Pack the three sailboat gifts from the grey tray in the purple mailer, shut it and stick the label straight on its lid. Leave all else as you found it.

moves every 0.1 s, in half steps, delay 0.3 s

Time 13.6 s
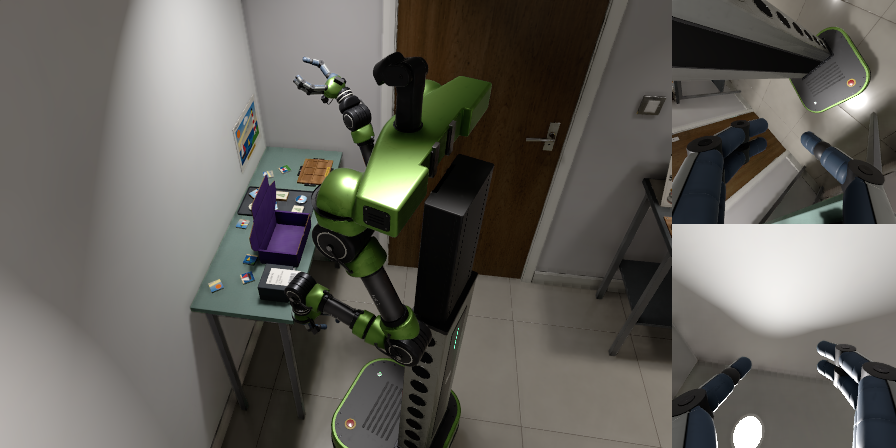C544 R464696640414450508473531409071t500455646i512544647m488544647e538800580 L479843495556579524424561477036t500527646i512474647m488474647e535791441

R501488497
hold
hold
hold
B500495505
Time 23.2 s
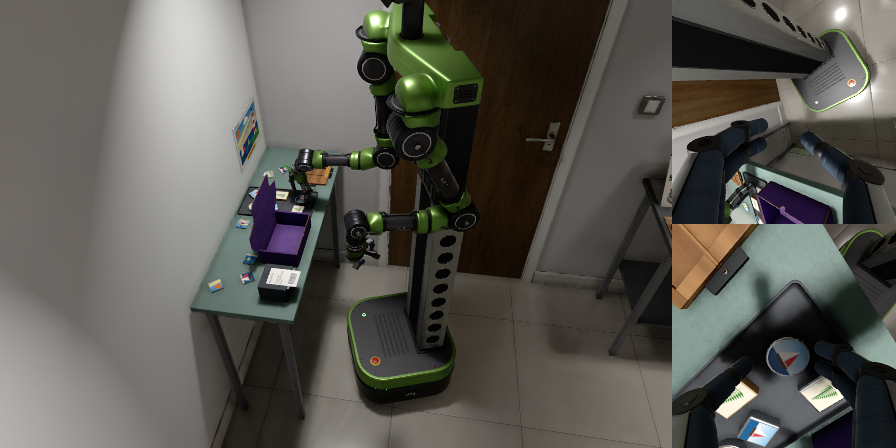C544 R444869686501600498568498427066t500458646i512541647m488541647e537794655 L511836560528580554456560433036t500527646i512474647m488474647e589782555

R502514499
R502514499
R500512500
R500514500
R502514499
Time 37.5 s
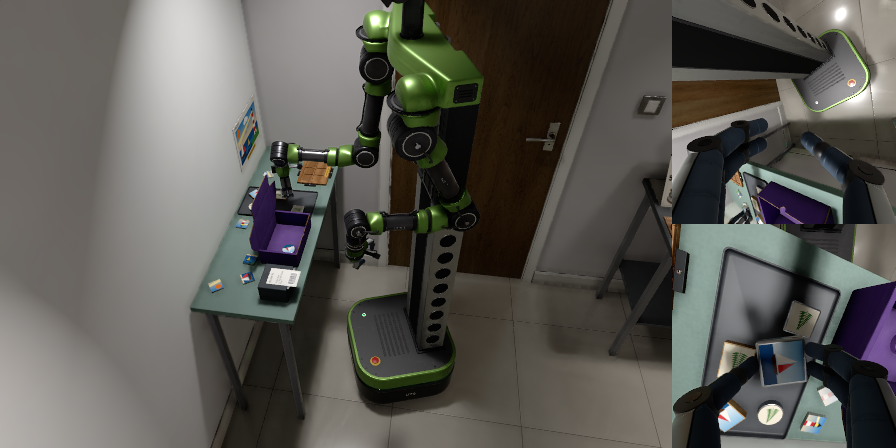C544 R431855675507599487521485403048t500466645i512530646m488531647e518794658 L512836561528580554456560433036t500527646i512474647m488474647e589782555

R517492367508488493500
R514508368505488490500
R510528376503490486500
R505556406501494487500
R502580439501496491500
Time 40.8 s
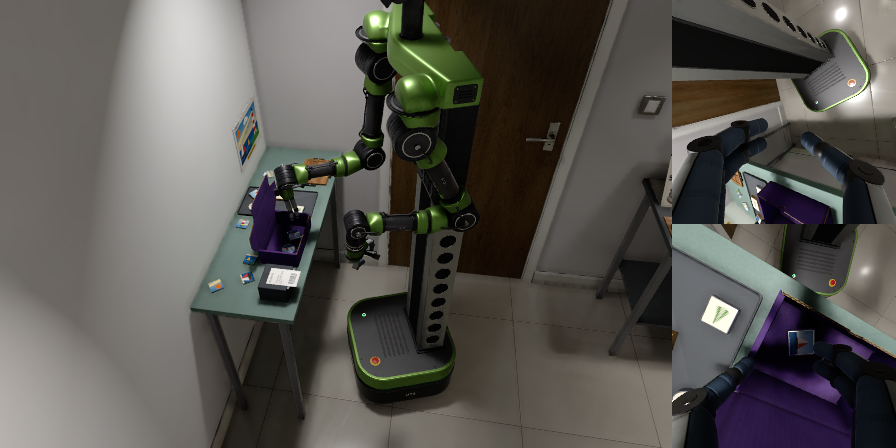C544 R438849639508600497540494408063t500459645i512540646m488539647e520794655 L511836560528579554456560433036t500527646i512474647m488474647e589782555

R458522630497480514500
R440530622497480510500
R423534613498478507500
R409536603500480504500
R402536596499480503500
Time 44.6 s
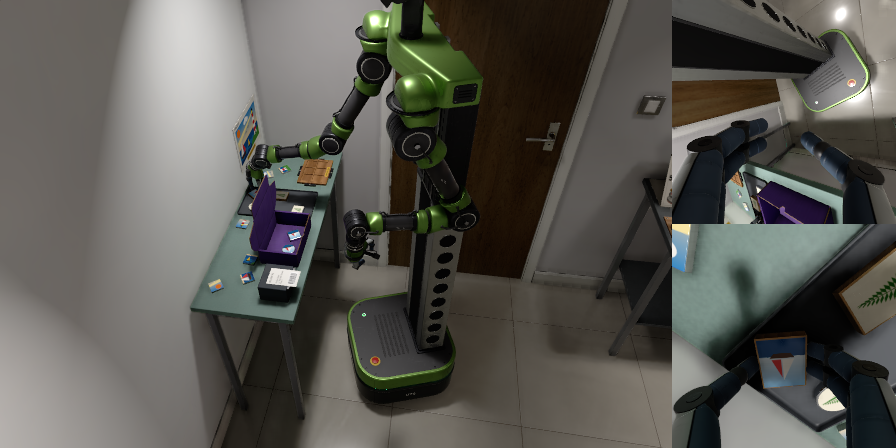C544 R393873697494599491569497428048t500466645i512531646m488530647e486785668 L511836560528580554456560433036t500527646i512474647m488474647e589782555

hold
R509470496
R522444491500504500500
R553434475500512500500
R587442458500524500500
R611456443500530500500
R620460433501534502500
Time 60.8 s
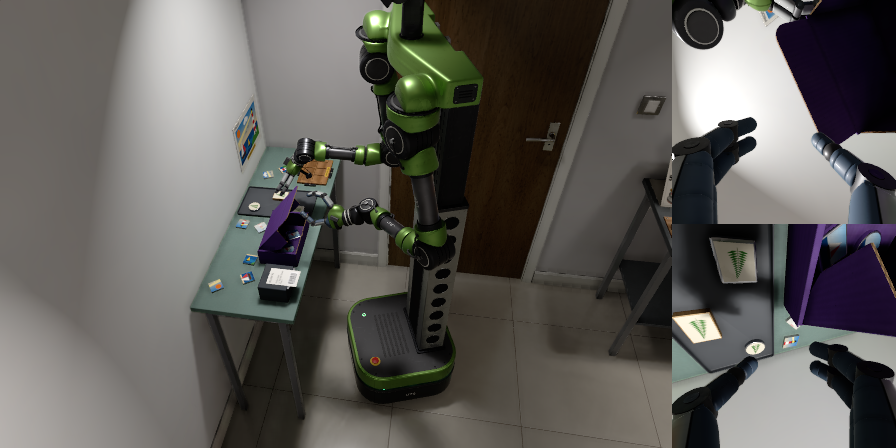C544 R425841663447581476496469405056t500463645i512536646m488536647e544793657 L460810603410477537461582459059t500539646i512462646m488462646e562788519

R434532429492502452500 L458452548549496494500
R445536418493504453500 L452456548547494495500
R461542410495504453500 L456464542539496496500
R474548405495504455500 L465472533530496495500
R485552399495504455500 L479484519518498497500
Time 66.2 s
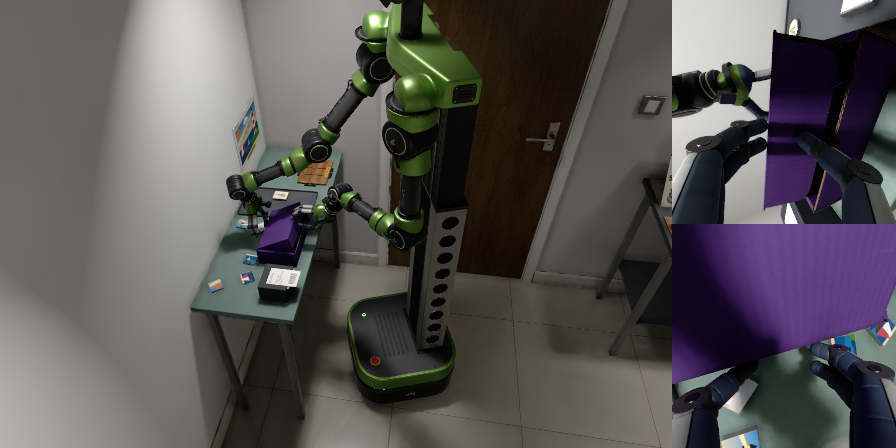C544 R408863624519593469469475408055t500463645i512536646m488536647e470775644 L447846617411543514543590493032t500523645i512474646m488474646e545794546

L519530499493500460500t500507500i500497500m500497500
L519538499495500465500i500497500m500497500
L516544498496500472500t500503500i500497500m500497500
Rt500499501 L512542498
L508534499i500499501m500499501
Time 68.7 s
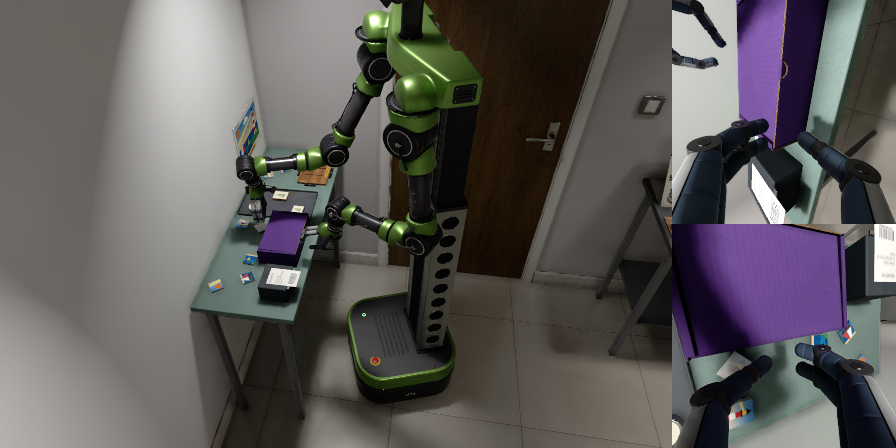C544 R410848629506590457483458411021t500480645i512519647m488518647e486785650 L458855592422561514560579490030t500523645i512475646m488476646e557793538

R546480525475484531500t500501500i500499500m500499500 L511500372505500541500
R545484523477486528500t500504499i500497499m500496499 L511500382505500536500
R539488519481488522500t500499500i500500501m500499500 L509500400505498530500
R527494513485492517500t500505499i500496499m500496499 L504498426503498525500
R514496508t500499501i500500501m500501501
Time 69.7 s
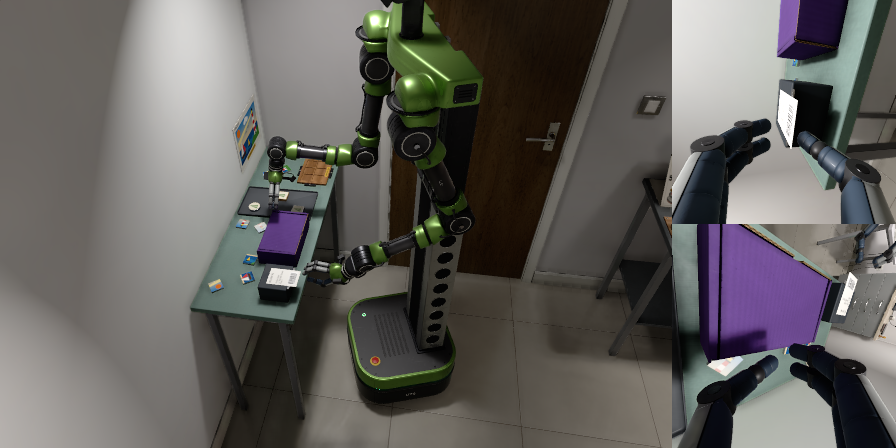C544 R421841637489574434515435425011t500485645i512514646m488513646e516794658 L460854553404523518522597496028t500523645i512478646m488478646e585784553

hold
hold
L486512503
L472524504t500496500i500504500m500504500
L458530508m500505500
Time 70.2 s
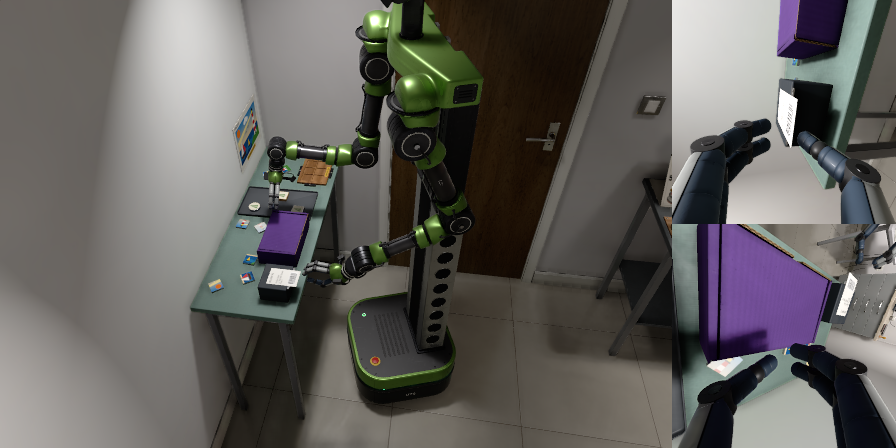C544 R421841637489574434515435425013t500484646i512515646m488515647e516794658 L460854553404523518522597496028t500523645i512478646m488478646e585784554

L453526507t500496500i500505500
L458516508t500499500i500501500m500501500
L464508507t500495499i500504499m500503499
L479502506t500499500i500501500m500501500
L491498504t500494498i500504499m500505499
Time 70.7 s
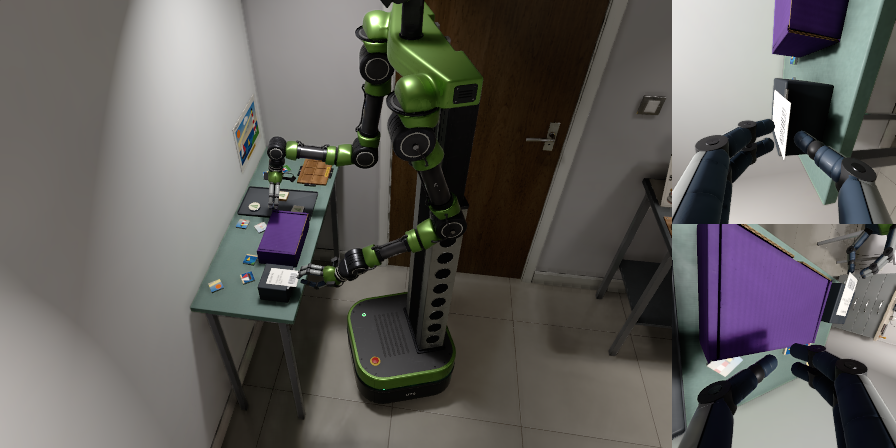C544 R421841637489574434515435425013t500484646i512515646m488515647e516794658 L453858554404522518522597496020t500519645i512482646m488483646e579787551

Lt500499500i500501500m500501500
Lt500495499i500504499m500503499
Lt500498502i500503501m500503501
Lt500498501i500503501
L500500500t500497501i500503501m500503501
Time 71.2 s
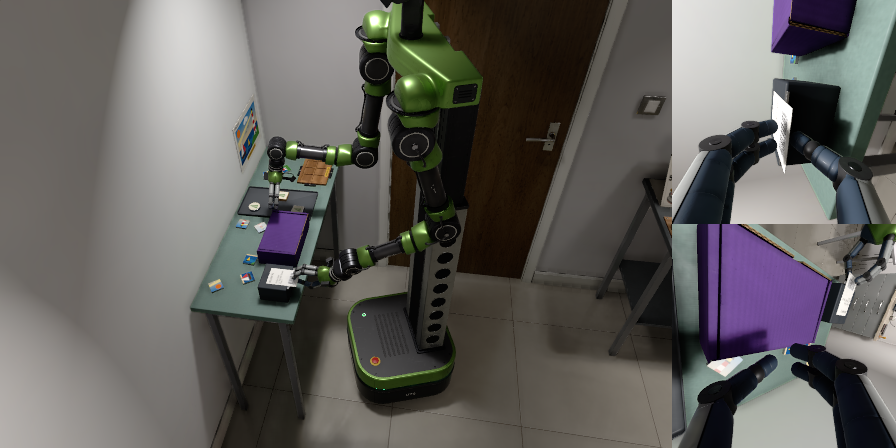C544 R421841637489574434515435425013t500484646i512515646m488515647e516794658 L449859555404523518522597496012t500515644i512485646m488486646e575789550

Lt500495500i500505500m500505500
Li500505500m500505500
Lt500495500i500505500m500505500
Lt500496500i500505500m500505500
Lt500496498i500503498m500503498
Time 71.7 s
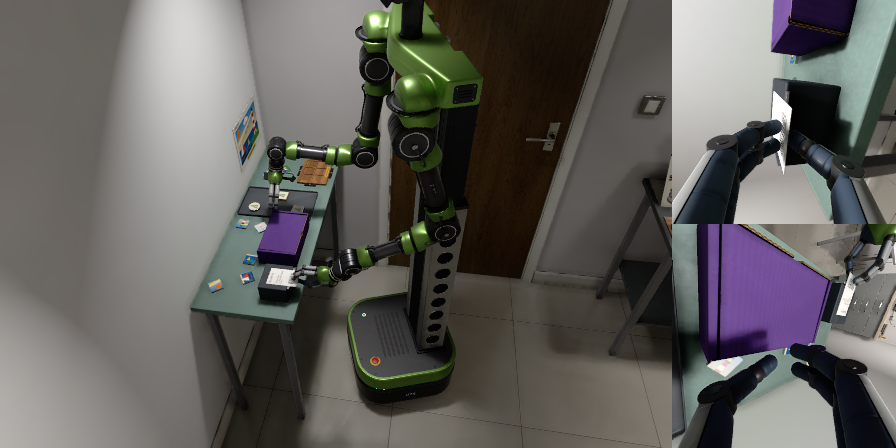C544 R421841637489574434515435425013t500484646i512515646m488515647e516794658 L448859555404523518522597496002t500510645i512490647m488490647e574789550

Lt500492495i500506496m500507496
Lt500488493i500509495m500509495
hold
Lt500490495m500510496
hold
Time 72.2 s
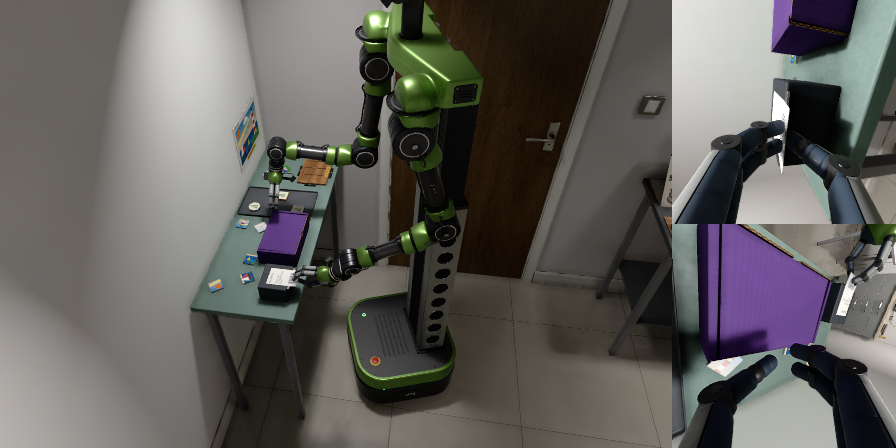C544 R421841637489574434515435425013t500484646i512515646m488515647e516794658 L448859555404523518522597496000t500507645i512493646m488493647e574789550

hold
L510484498
L515466499
L523440498
L526420505
L516418537
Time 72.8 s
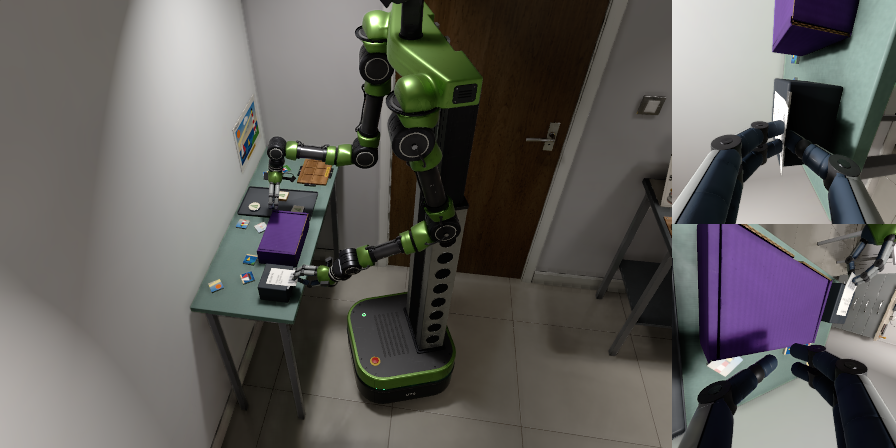C544 R421841637489574434515435425013t500484646i512515646m488515647e516794658 L448858555404523518522597496000t500506644i512493646m488494646e575789550

L503430576500500500500
L490452609
L483468624499500498500
L480476632
L479478635
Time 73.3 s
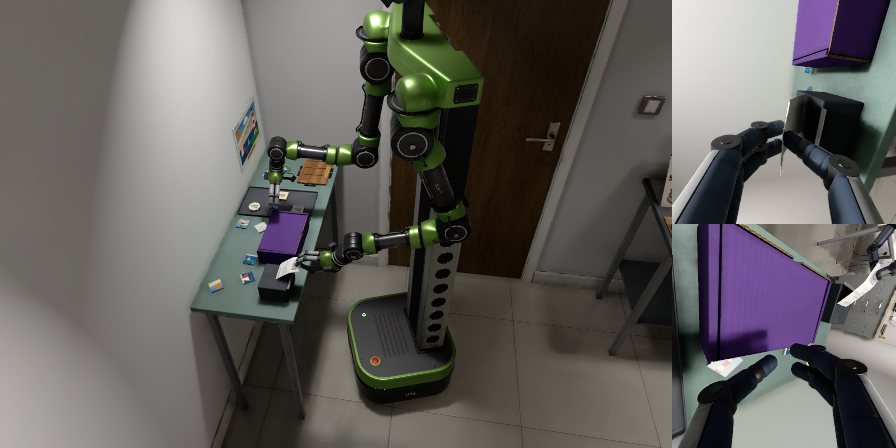C544 R421841637489574434515435425013t500484646i512515646m488515647e516794658 L452843562404523517523597496000t500506644i512493646m488494646e582786546

L481478636
L481478636501498497500
L481478636
L480482632
L484502615499500496500
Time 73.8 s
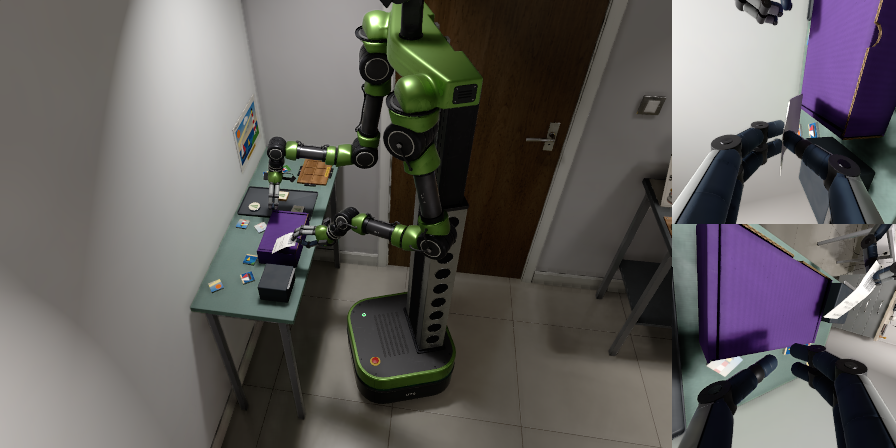C544 R421841636489574434515435425013t500484646i512515646m488515647e516794658 L447839587404524517524597495000t500506644i512493646m488494646e567790533

L488524592499502492500
L494548556498502488500
L495560526498502484500
L497556508495500476500
L496546500495500470500
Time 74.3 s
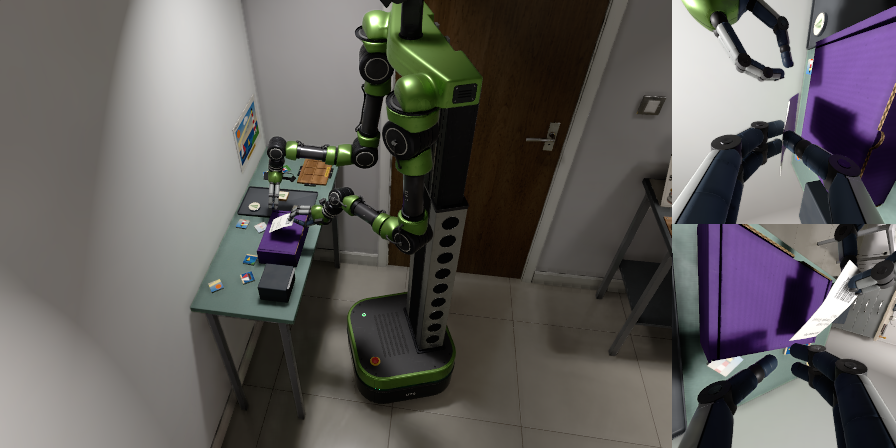C544 R421841637489574434515435425013t500484646i512515646m488515647e516794658 L443839614405527516527596495000t500506644i512493646m488494646e549794542

L494532500494500468500
L496526500496500472500
L496514501497500482500
L500506500
hold
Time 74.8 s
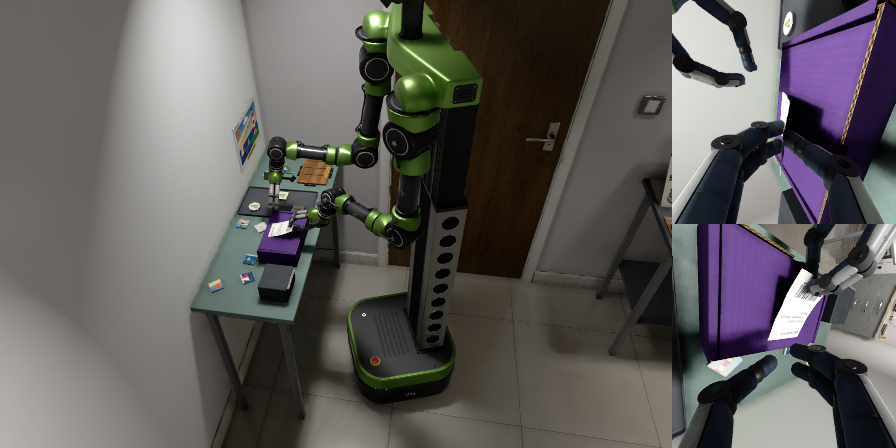C544 R421841637489574434515435425013t500484646i512515646m488515647e516794658 L442850616412545515544589492000t500506644i512493646m488494646e543794548

hold
hold
hold
R500508478
R499518453
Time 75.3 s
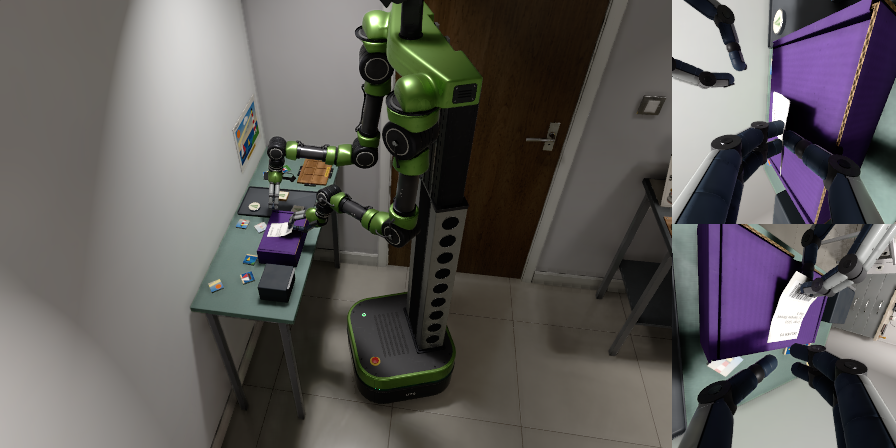C544 R421841637489574434515435425013t500484646i512515646m488515647e516794658 L441851616415550514549587491000t500506644i512493646m488494646e541794550

R497530426500502500500
R499536413 Lt500491496m500510495
R501542418
R503544435
R503540458
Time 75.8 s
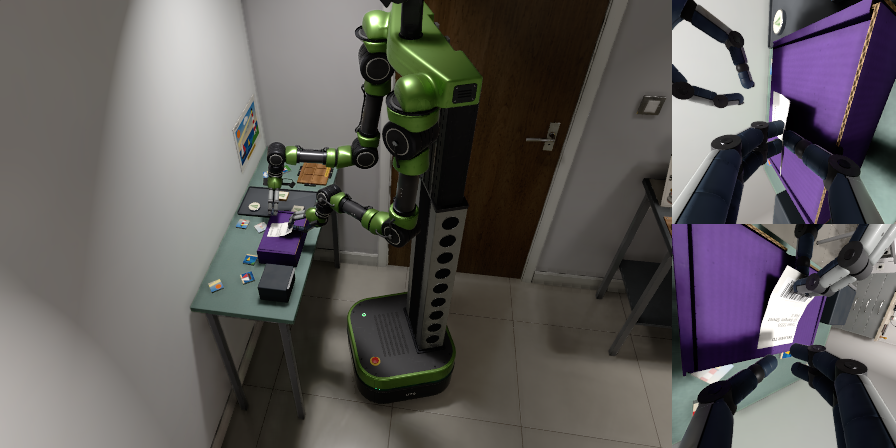C544 R421845629489574434515435425013t500484646i512515646m488515647e516794657 L441851617415550514549587491000t500506644i512493646m488494646e541794550

R502534478
R503528492
R504524499 Lt500493497i500507497m500507497
R504516499t500499500 Lt500498499i500502499m500502499
Rt500496501 L504500499t500501500i500499500m500499500
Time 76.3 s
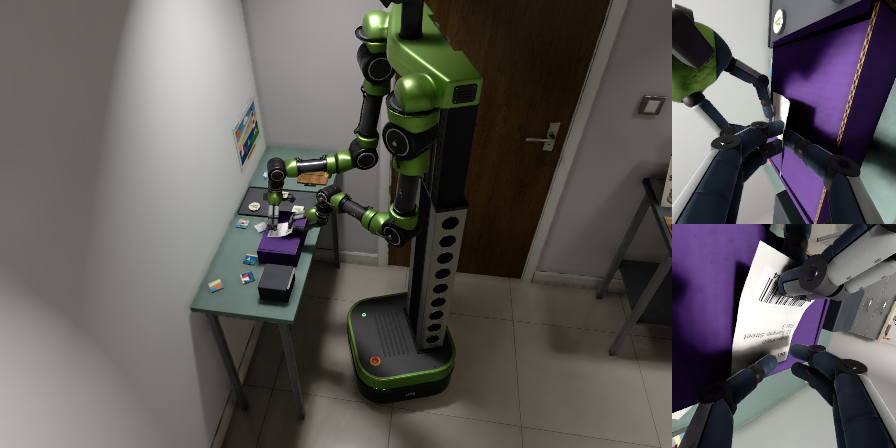C544 R421853618489574434514435425013t500484646i512515646m488515647e515794655 L441851616415550514549587491000t500506644i512493646m488494646e541794550

Rt500494502 L506500498t500502500i500498500m500498500
Rt500492503 L507500497t500503500i500496500m500497500
Rt500490504 L510498498t500504500i500495500m500496500
Rt500489504 L512498498t500508500i500494500m500493500
Rt500488504 L514498497t500508500i500495500m500494500
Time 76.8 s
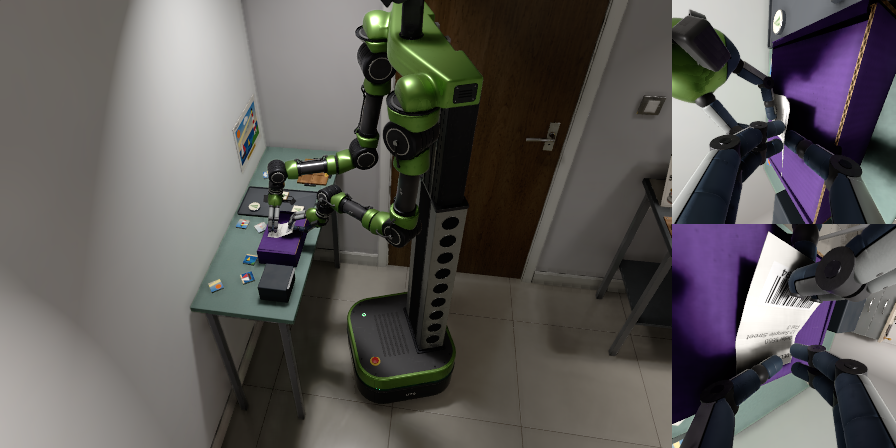C544 R421855618489574434514435425008t500490643i512515646m488515647e514794655 L442851616415550514549587491000t500508645i512492646m488492646e541794550

Rt500487505 L514498497t500506500i500496501
Rt500485505 Lt500503500
Rt500484505 Lt500501499m500498500
Rt500483505 L510498498
Rt500482505 Lt500498499
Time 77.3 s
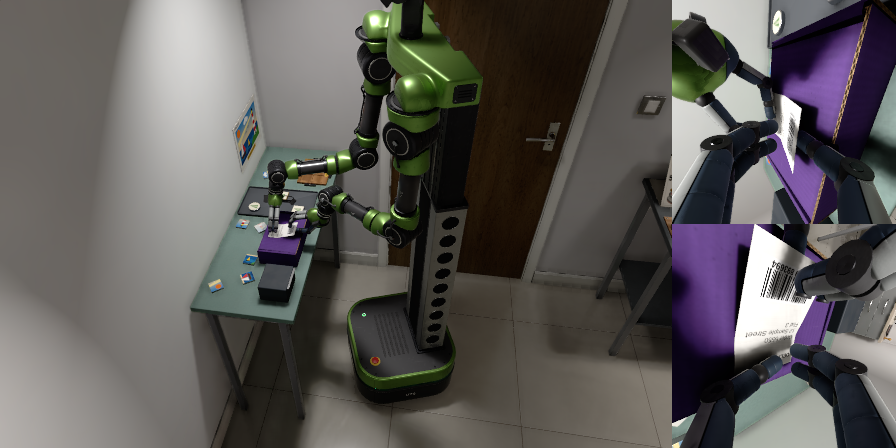C544 R421855618489574434514435425008t500490643i512515646m488515647e514794655 L443851616414550514549587491017t500520646i512485646m488485646e542794550

Rt500481505
Rt500480505 Lt500497499
Rt500480505 L507498497t500497499
Rt500479505 L507498497t500496499
Rt500478505
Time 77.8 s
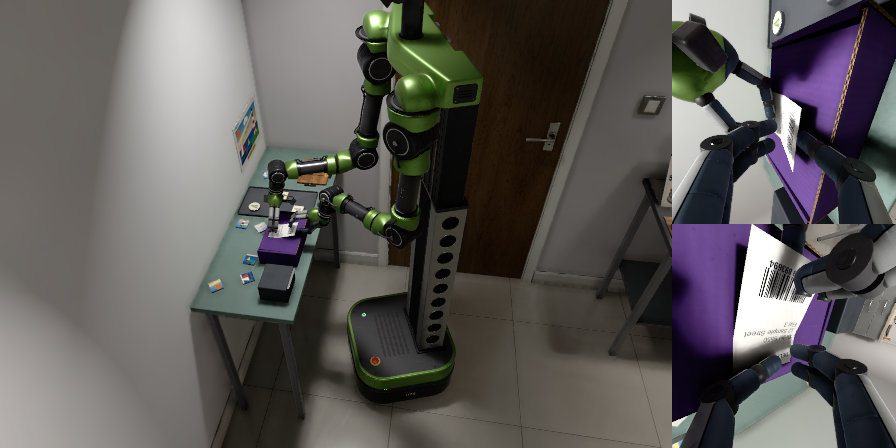C544 R421855617489574434514435425009t500489644i512515646m488515647e514794655 L443851616414549514549587492019t500520646i512484647m488484646e542794549

Rt500478506 Lt500497499
Rt500477506 L507500497
Rt500476506 Lt500498499
hold
Rt500476505 L508498499
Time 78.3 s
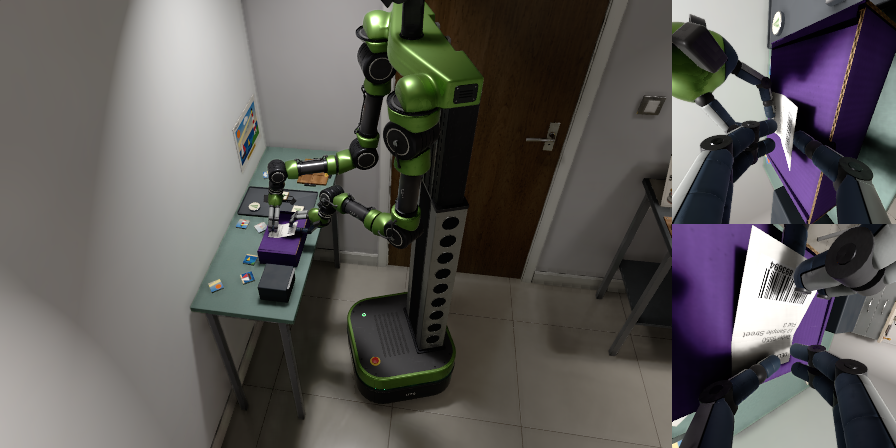C544 R421854617489574434514435425011t500487644i512515646m488515647e514794655 L444851616414550515549587492016t500518646i512484647m488484646e543794549

Rt500475505 L510498498t500498499
L512498498
Rt500474505 L514500497
Rt500473505 L516500498
L516498496
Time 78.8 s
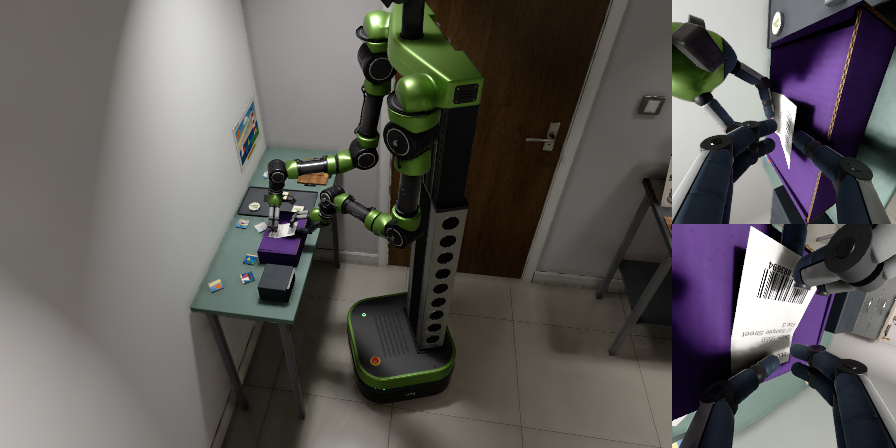C544 R421854617489574433514435425011t500487645i512515646m488515647e514794655 L444851616414549514549587492016t500517646i512484647m488484646e543794549

Rt500473505 Lt500499500
Rt500473505 L502498499t500501501
hold
Rt500473504
hold
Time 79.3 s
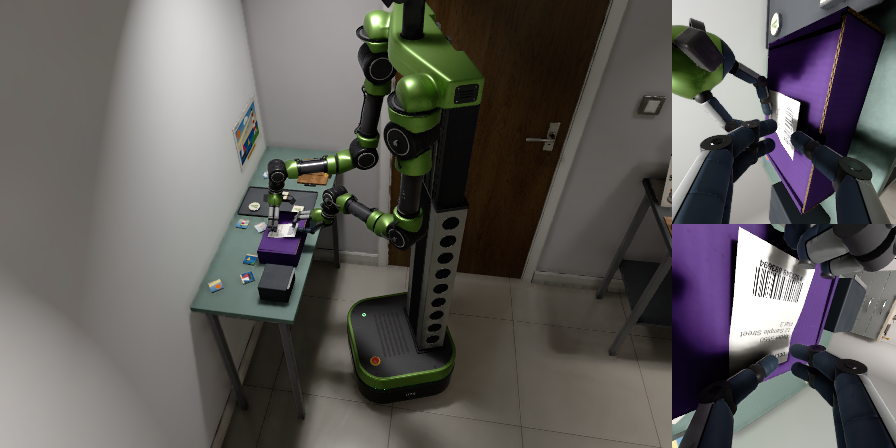C544 R421854617488574433515435425013t500485645i512515646m488515647e514794655 L447851615414550514549587491014t500516645i512484647m488484646e544794547

hold
hold
Rt500472504 L497502503
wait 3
L523496487
L546498474499500498500
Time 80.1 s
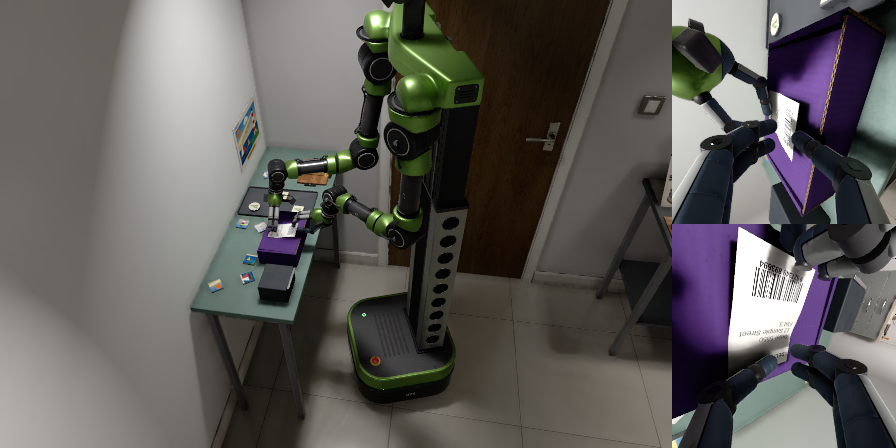C544 R421854617488574433515435426013t500484645i512515646m488515647e514794655 L446851616414550514549587491015t500517646i512484647m488484646e544794548

L558514456500500494500
L552534446498500488500
L535556441497502482500
R506516504t500472504 L516566447496502478500
R514512503 L495560465497500482500
R526508501 L479542484498500488500
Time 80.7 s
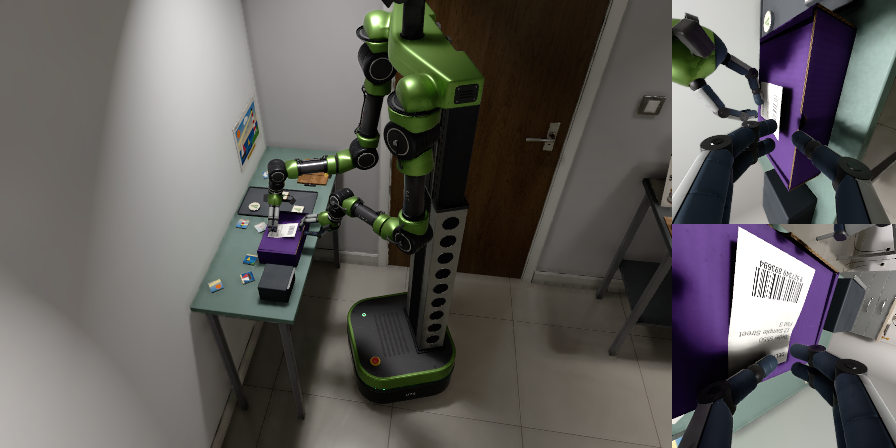C544 R421854617488574433515435426014t500484645i512515646m488515647e514794655 L453852611415551514551586491015t500517646i512484647m488484646e550794541

R540510498t500473504 L480522497
R552512495t500475504
R559514492501500497500
R563516491t500479503
R563518491t500481503 Li500497501m500498502
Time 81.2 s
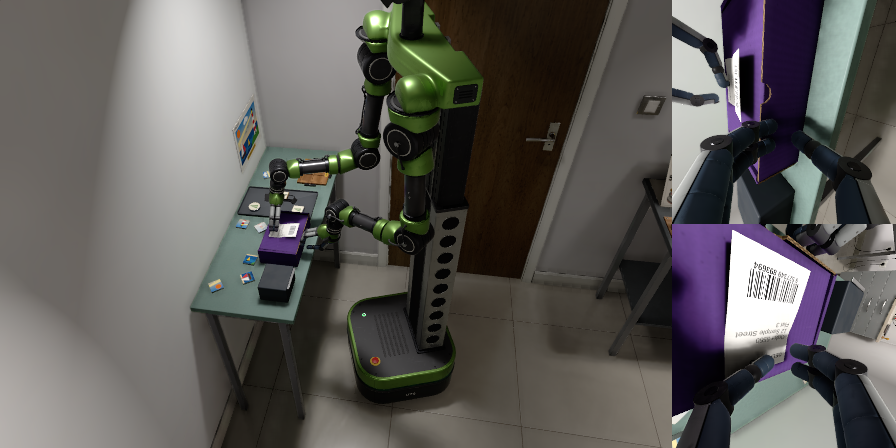C544 R422853617488574434515435425018t500480646i512515646m488515647e517794656 L455864602422562514561579489014t500517646i512485646m488485646e550794542

R563520491t500483503
R563520491t500485503 Li500496501
R560518490t500486503
R555514492t500487503 Li500496501m500497501
R547508493t500488503 L500498500i500496501m500496501
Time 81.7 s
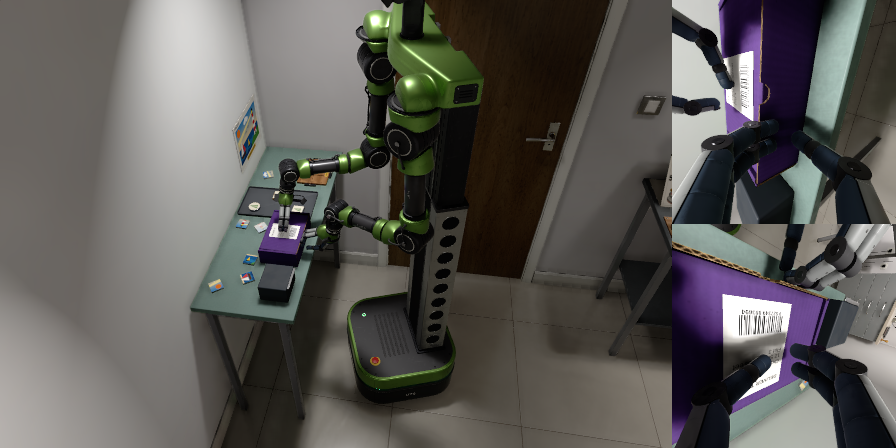C544 R431852615487574434516436425020t500477647i512515646m488515647e526794657 L455864602423562514561579489014t500517646i512486646m488486646e550794542

R535488495t500489503 L519494495i500495501
R522464502t500490502 L540486487t500504500i500492501m500492501
R516440524t500493501 L552460469t500512500i500485500m500485500
R512422549t500499499i500504500m500504500 L548430452t500514500
R516418569t500499497i500513500m500513500 L540408442t500510500i500492500m500492500
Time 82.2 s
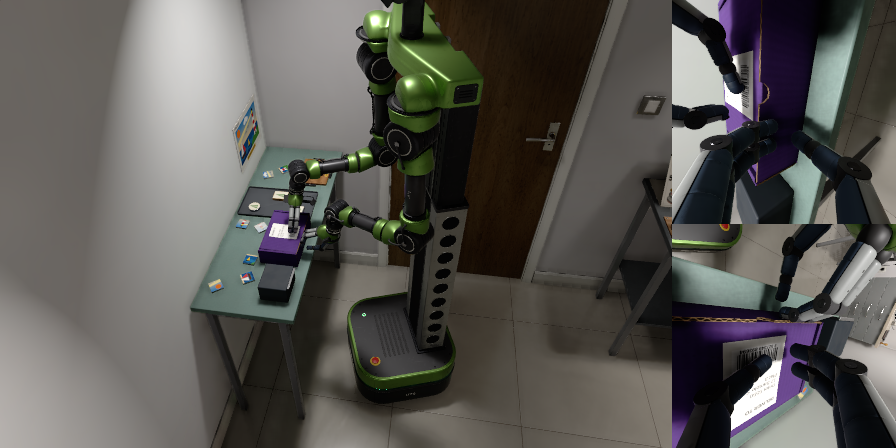C544 R442853614488574434515436425021t500477648i512515646m488515647e534794659 L455864602423562514561579489016t500517646i512484647m488484647e551794542

R517424577t500498497i500514500m500515500 L532402438m500497500
R516438571i500511500 L527414447
R511452556t500499499 L518434459
R507472534m500502500 L512460476
R504486516
